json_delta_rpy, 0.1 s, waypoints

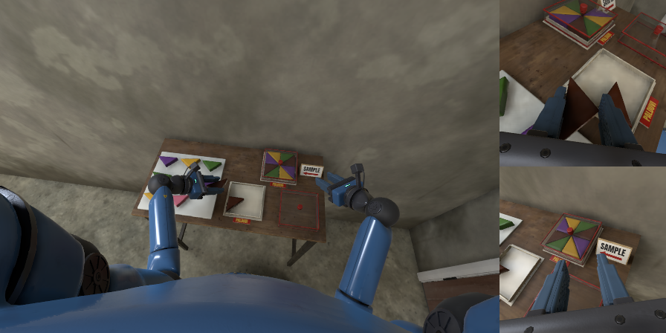R 491 -198 194, 69 44 -58, 54 -84 0, 38. L 476 185 83, 40 -71 -58, -87 -49 0, 43. Base. Camera 99 9 855, 53 7 -85, 13 -99 0

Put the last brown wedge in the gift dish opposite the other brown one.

{"right": {"position": {"x": 0.3, "y": -0.4, "z": 0.6}}, "left": {"position": {"x": -7.5, "y": -47.0, "z": -0.3}, "rotation": {"roll": -0.3, "pitch": -0.2, "yaw": 5.0}, "grip": 0.43}, "base": {"forward": 0.3, "left": -0.1, "turn_left": 0.0}}
